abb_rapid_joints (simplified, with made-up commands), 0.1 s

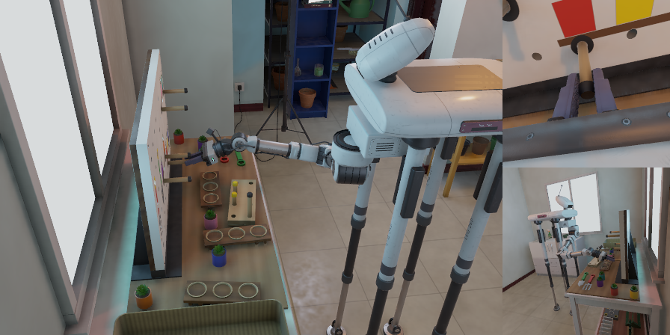R joints 100 63 -83 99 -105 30 -12, 783 -381 113, 94 2 -33, 2 -100 0, 19. Torso joints 618. Base. Camera 678 1201 1116, -8 -83 -55, -100 9 0
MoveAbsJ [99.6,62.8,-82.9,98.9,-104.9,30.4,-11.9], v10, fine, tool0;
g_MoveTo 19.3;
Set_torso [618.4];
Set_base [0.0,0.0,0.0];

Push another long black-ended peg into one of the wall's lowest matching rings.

MoveAbsJ [99.8,62.5,-83.1,99.1,-105.1,29.9,-12.2], v20, fine, tool0;
g_MoveTo 42.4;
Set_base [0.3,0.0,0.0];
